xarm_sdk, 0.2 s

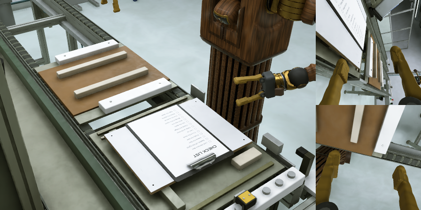R 456 -400 1172, 0 0 -100, 0 -100 0, 100. L 339 303 1057, 86 -47 -21, 18 -11 98, 80. Camera 1177 1018 1784, -46 -66 -59, -82 57 0
right.set_servo_cartesian([456.1, -400.0, 1172.3, 180.0, 0.0, 0.0])
right.set_gripper_position(847)
left.set_servo_cartesian([338.7, 302.5, 1057.4, 102.2, -0.3, 61.1])
left.set_gripper_position(681)

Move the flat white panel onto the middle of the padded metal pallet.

right.set_servo_cartesian([457.1, -400.0, 1171.7, 179.9, -0.1, 0.0])
left.set_servo_cartesian([331.8, 300.1, 1070.5, 104.7, 0.0, 60.4])
